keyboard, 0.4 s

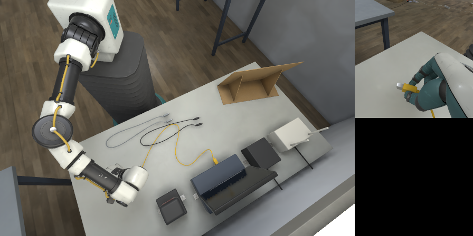R -297 808 15, -32 88 -36, -80 -5 60, 2, tips 16 34 124, 16 58 126, 6 45 63, -10 42 56, -22 41 51. Base. Camera 1682, 1 92 39, 100 -1 0

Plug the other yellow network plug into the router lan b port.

> d20 r4 w19 q4 l1 x2
